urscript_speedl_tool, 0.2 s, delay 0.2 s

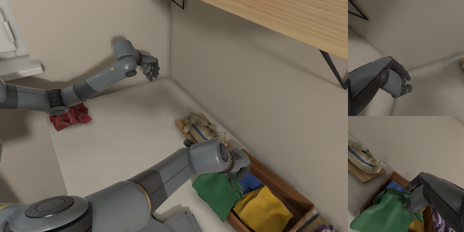R 189 601 453, 9 99 8, 81 -12 58, 0, tips 17 41 122, 24 56 124, 6 58 125, -13 52 121. L -82 556 947, 12 98 17, -54 21 -81, 11, tips 17 -33 124, 25 -60 125, 6 -60 124, -14 -61 121. Camera 740, 2 64 77, 100 -3 0

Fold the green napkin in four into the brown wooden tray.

speedl(in_tool([-0.013, 0.053, 0.032, -0.07, -0.01, -0.01]), a=5) # right
rq_move(255) # right
set_thumb([0.000, 0.000, 0.000]) # right
set_index([0.000, 0.000, 0.000]) # right
set_middle([0.000, 0.000, 0.000]) # right
set_ring([0.000, 0.000, 0.000]) # right
speedl(in_tool([0.000, 0.000, 0.000, 0.00, 0.00, 0.00]), a=5) # left
rq_move(227) # left
set_thumb([0.000, 0.000, 0.000]) # left
set_index([0.000, 0.000, 0.000]) # left
set_middle([0.000, 0.000, 0.000]) # left
set_ring([0.000, 0.000, 0.000]) # left
